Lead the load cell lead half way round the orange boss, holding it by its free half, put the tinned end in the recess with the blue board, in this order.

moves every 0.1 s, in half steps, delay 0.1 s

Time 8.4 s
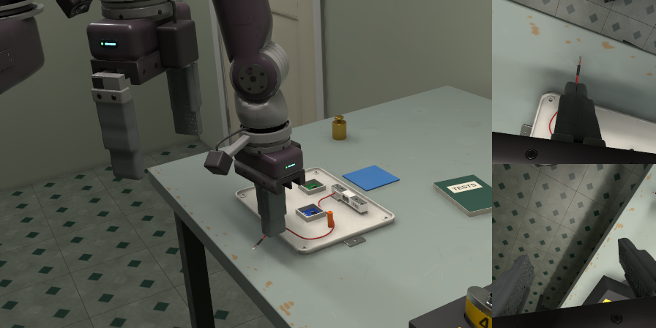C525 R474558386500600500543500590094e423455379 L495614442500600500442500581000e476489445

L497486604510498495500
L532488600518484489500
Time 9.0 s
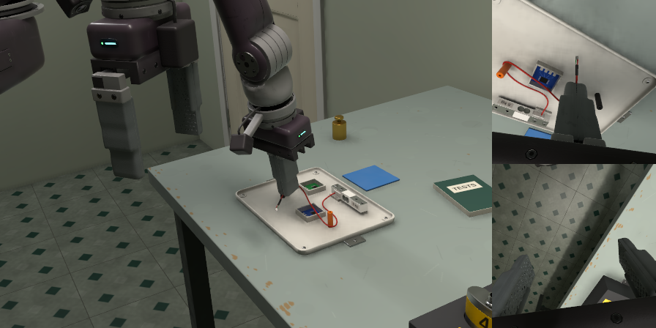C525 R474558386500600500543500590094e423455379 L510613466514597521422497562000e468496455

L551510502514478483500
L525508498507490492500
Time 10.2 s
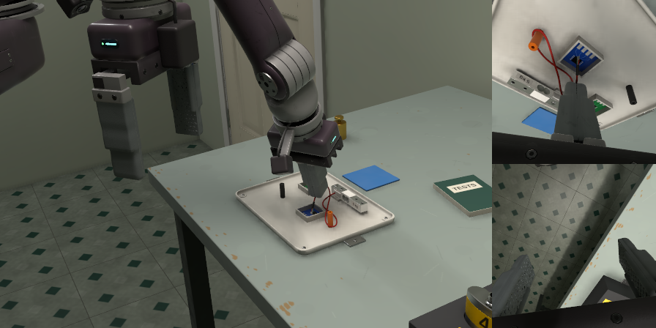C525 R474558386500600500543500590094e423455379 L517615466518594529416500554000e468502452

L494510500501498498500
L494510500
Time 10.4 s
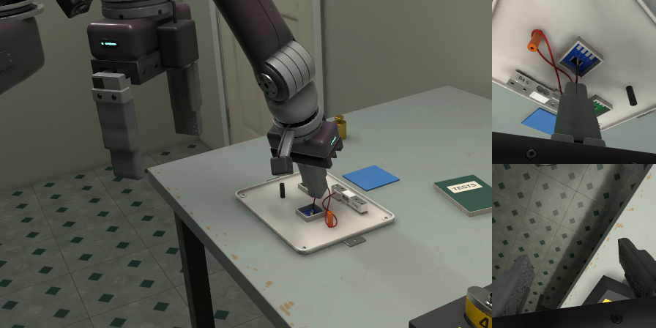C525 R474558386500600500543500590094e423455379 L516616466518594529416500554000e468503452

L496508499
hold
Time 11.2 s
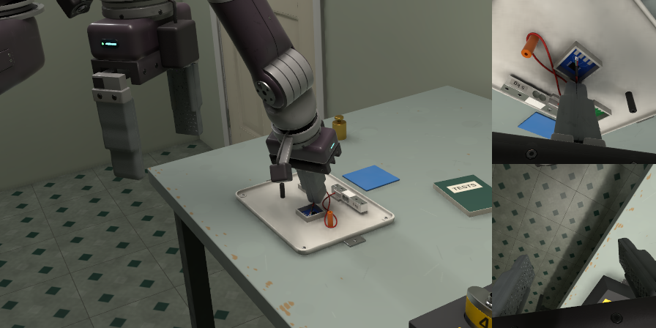C525 R475558386500600500543500590094e423455379 L516618466519594530415500553002e468505452

hold
hold
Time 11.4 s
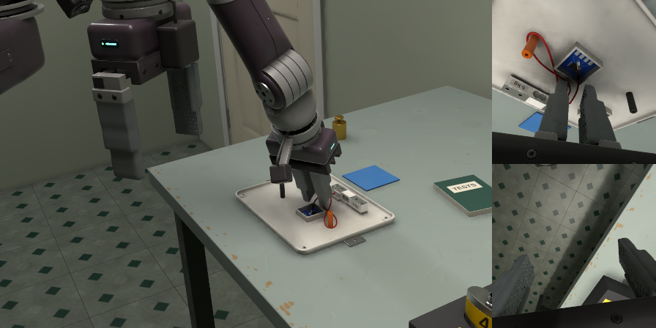C525 R474558386500600500543500590094e423455379 L516618466519594530415500553017e467505452

hold
hold
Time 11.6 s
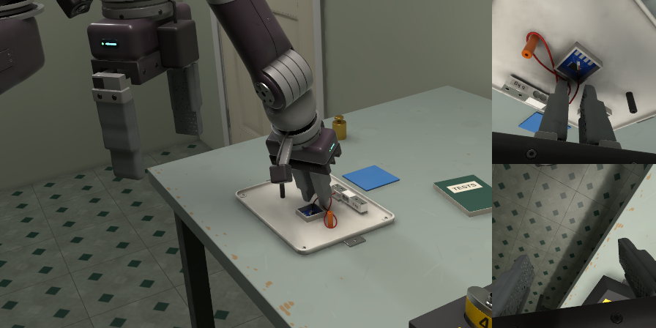C525 R474558386500600500543500590094e423455379 L516618466519594530415500553017e467505452

hold
hold
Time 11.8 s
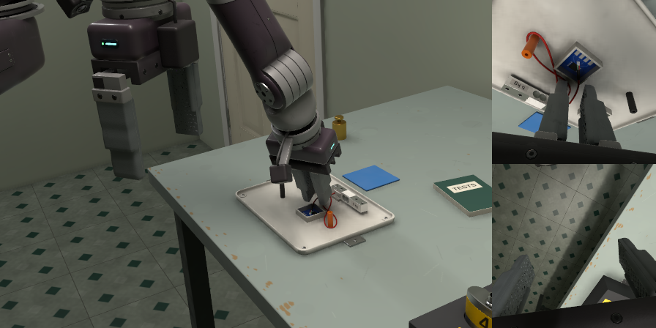C525 R475558386500600500543500590094e423455379 L516618466519594530415500553017e467505452

hold
L497478497496500502500
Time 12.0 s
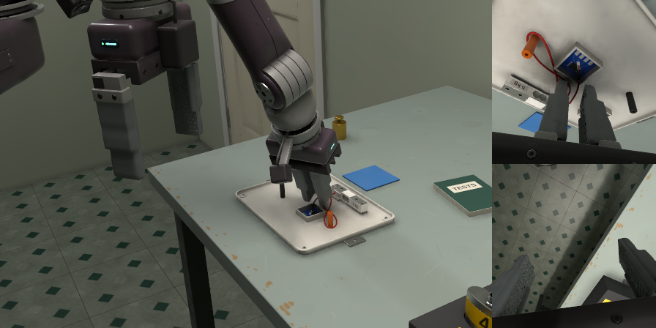C525 R474558386500600500543500590094e423455379 L516618466519594530415500553017e467505452

L494456498495500503500
L488434495489502506500
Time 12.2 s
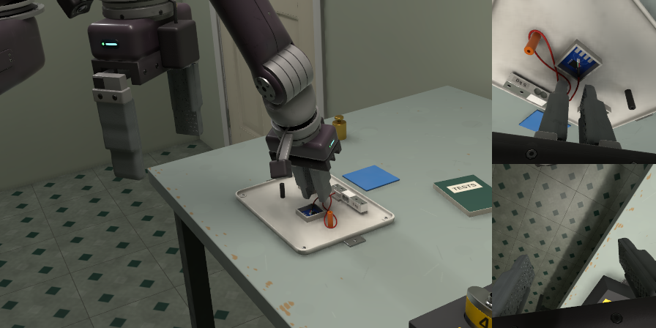C525 R475558386500600500543500590094e423455379 L516613466518594528415500553017e467500453

L478422494485506511500
L466418497484514515500
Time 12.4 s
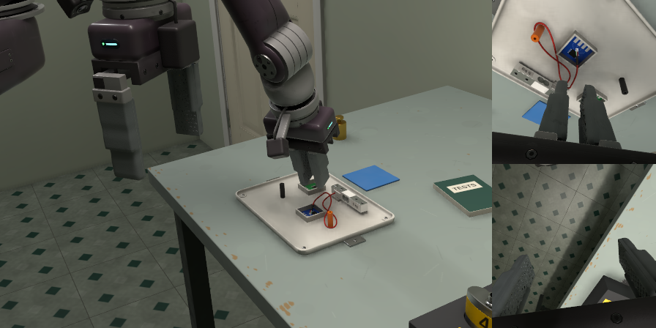C525 R474558386500600500543500590094e423455379 L514606465515596523416500555017e467491454

L452422500481522518500
L438432504480532520500
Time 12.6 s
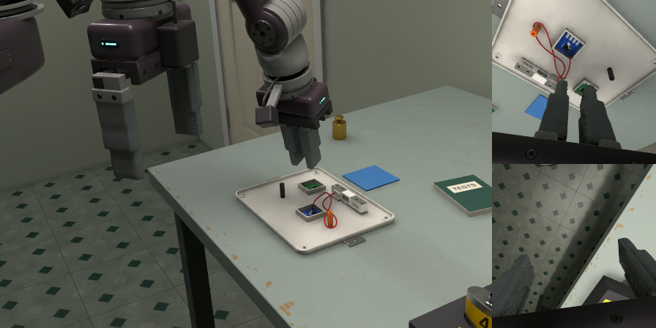C525 R474558386500600500543500590094e423455379 L510598465511598516421499561017e466481457

L432440505477536520500
L437454506480534517500
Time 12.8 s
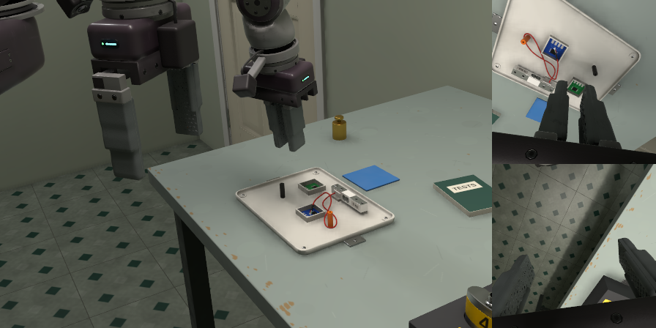C525 R474558386500600500543500590094e423455379 L503591466506600507429499571017e465473460

L449468504484526512500
L469484502492516509500
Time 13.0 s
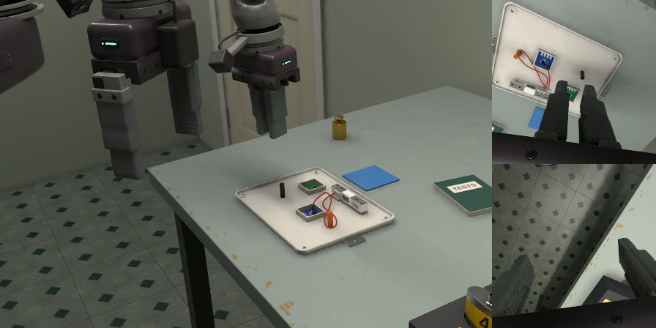C525 R474558386500600500543500590094e423455379 L498588467502600501437501578017e463469463

hold
hold
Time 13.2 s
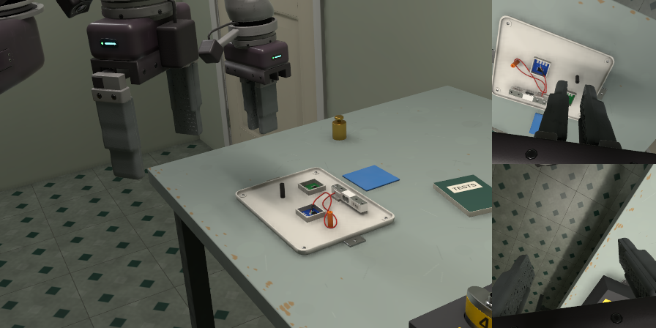C525 R474558386500600500543500590094e423455379 L497587467501600500439501579017e463468463

L497498497
hold
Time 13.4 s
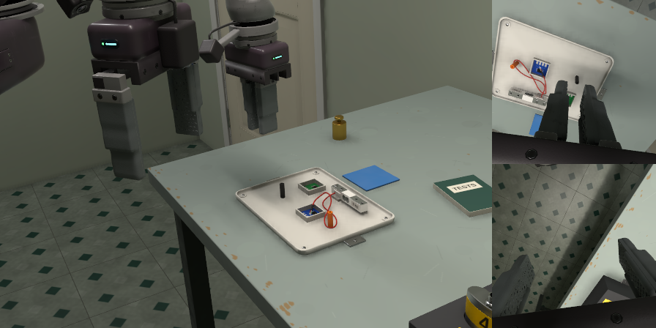C525 R475558386500600500543500590094e423455379 L497587467500600500439500579017e463469463

L496498499
L494498500
L494500500
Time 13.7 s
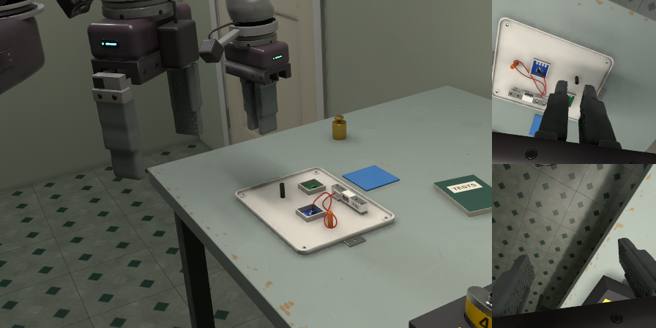C525 R474558386500600500543500590094e423455379 L497587467500600500439500579017e463468463

hold
hold
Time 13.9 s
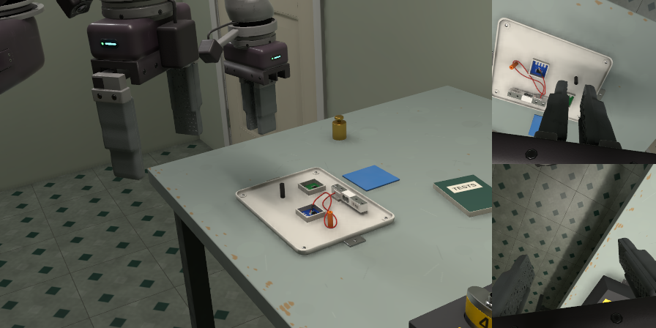C525 R474558386500600500543500590094e423455379 L496588467500600500439500579017e463469463

hold
hold
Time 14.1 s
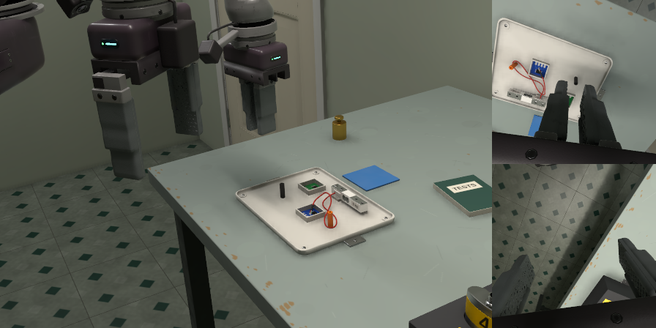C525 R475558386500600500543500590094e423455379 L496588467500600500439500579017e463469463

hold
hold
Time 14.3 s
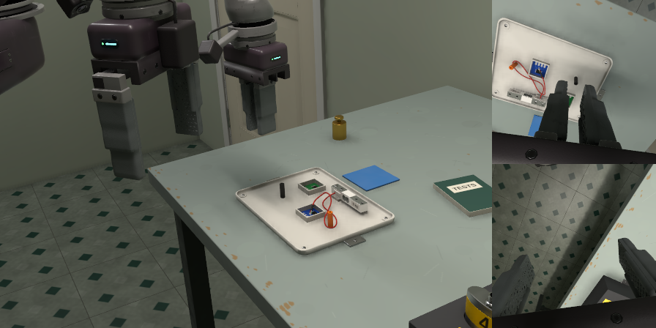C525 R474558386500600500543500590094e423455379 L496588467500600500439500579017e463469463

hold
hold
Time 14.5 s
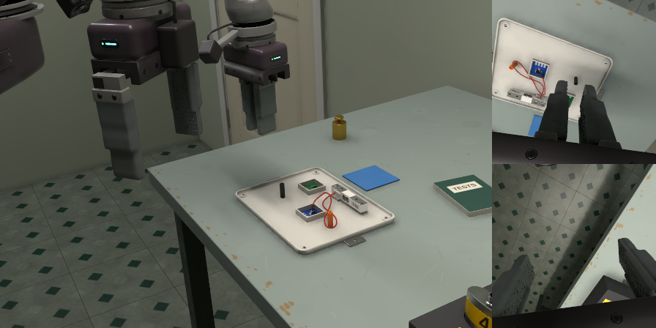C525 R474558386500600500543500590094e423455379 L496588467500600500439500579017e463469463

hold
hold
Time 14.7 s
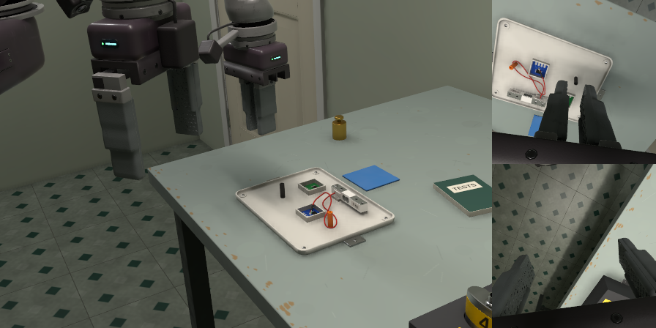C525 R474558386500600500543500590094e423455379 L496588467500600500439500579017e463469463

done
